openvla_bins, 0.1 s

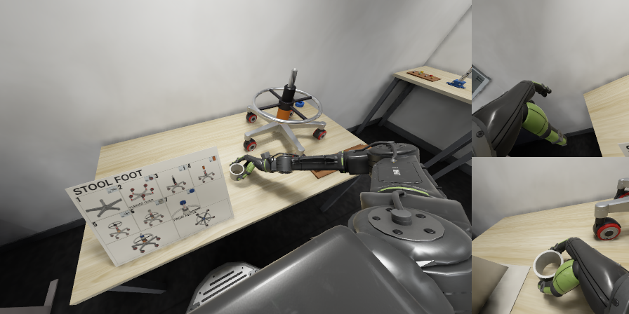R 3 69 720, -74 61 29, -33 -70 63, 62, tips 16 12 125, 23 92 128, 6 85 125, -10 41 57, -21 40 52. L -516 -25 249, -25 36 90, 54 82 -18, 96, tips 15 8 124, 24 -102 125, 7 -102 125, -10 -40 66, -22 -39 60. Base. Head -25 48. Camera 631, 0 -67 -74

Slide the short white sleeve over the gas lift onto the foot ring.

136 115 118 130 135 133 124 128 128 128 129 128 127 128 128 128 127 129 128 128 129 127 128 128 128 128 128 128 253 128 128 128 128 128 128 128 128 128 128 128 128 128 128 128 128 128 128 128 128
